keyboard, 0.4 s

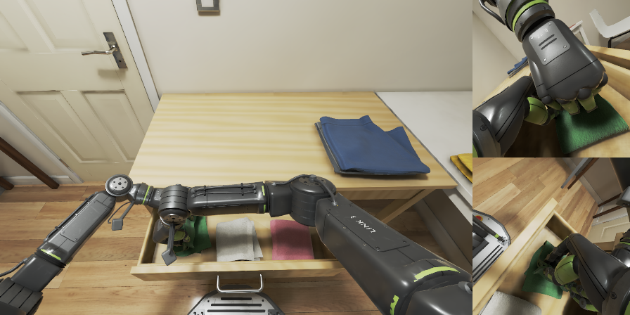R -164 609 198, 34 94 6, -94 34 -6, 3, tips 14 29 124, 22 47 125, 5 47 125, -13 48 122, -27 49 109. L -153 605 275, 42 91 -6, -91 41 -5, 2, tips 16 -34 124, 23 -52 126, 4 -51 128, -13 -48 121, -27 -49 109. Base. Head 0 49. Camera 1346, 0 75 66, 100 0 0

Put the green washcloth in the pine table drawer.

R> z44 thumb -3 -50 14 index 2 45 8 middle -1 36 4 ring 0 26 0 little 0 24 1 L> r1 w1 z50 thumb -5 56 15 index 2 -50 8 middle -1 -40 4 ring 0 -25 0 little 2 -32 -1
